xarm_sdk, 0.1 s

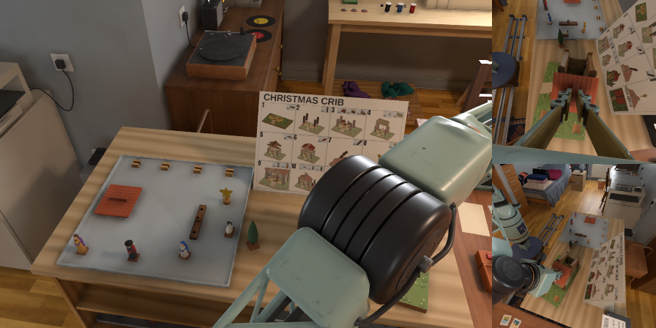R 864 -508 184, 10 46 -88, 98 -20 0, 13. Base. Camera 185 -286 888, 73 13 -67, 16 -99 -2
arm.set_servo_cartesian([863.5, -508.5, 183.6, 179.7, -28.3, 78.4])
arm.set_gripper_position(62)
base.move(0.0, 0.0, 0.0)

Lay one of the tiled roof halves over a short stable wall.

arm.set_gripper_position(126)
base.move(0.0, -0.1, 0.0)
